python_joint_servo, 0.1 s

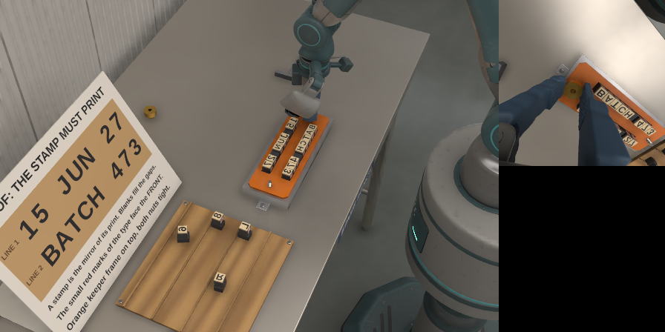R joints 25 25 126 0 30 -28, 414 -182 54, -1 0 -100, -6 100 0, 29. Torso joints 180. Base. Camera 446 913 1129, 6 -65 -76, -100 -10 0
arm.servo_j([0.443, 0.428, 2.196, -0.005, 0.522, -0.496])
arm.gripper.move(0.029)
torso.move(0.180)
base.move(0.000, 0.000, 0.000)

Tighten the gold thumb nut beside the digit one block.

arm.servo_j([0.444, 0.437, 2.183, 0.008, 0.519, -0.028])
arm.gripper.move(0.015)
